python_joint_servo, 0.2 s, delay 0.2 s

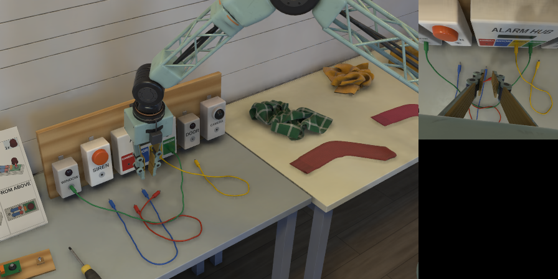R joints 50 55 80 -15 37 59, 607 -776 105, -4 -21 -98, -99 13 1, 23. Torso joints 203. Camera 1257 413 1127, -50 -66 -56, -80 59 1
arm.servo_j([0.875, 0.968, 1.405, -0.270, 0.648, 1.026])
arm.gripper.move(0.023)
torso.move(0.203)

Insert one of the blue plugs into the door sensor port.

arm.servo_j([0.868, 0.970, 1.403, -0.257, 0.642, 1.034])
